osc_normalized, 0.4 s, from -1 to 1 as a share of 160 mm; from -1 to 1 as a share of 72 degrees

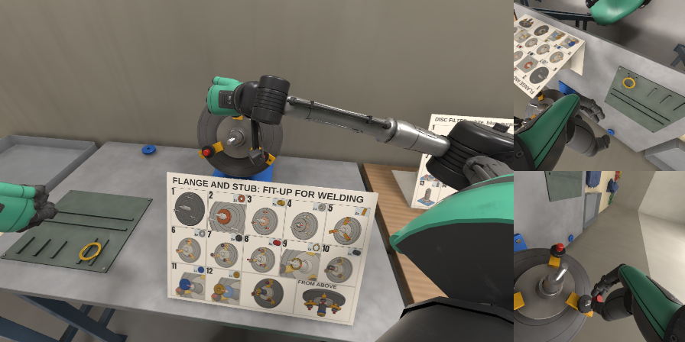R 571 -245 322, 74 -54 -41, 59 81 0, 7, tips 15 35 125, 24 54 125, 6 60 126, -10 43 56, -22 42 51. L 535 203 243, 88 4 -47, 33 67 67, 30, tips 15 -24 124, 23 -69 125, 7 -69 125, -10 -40 66, -21 -39 60. Base. Head -29 40. Camera 85 -42 566, 65 -37 -66, -49 -87 1

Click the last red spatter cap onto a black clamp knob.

[0.032, -0.037, -0.033, -0.004, -0.006, 0.007, 1.00, 0.000, 0.000, 0.000, 0.000, 0.000, 0.000, 0.000, 0.000, 0.000, 0.000, 0.000, 0.000, 0.000, 0.000, 0.000, 0.000, 0.000, 0.000, 0.000, 0.000, 0.000, 0.37, 0.000, 0.000, 0.000, 0.000, 0.000, 0.000, 0.000, 0.000, 0.000, 0.000, 0.000, 0.000, 0.000, 0.000, 0.000, 0.000, 0.000, 0.000, 0.000, 0.000]
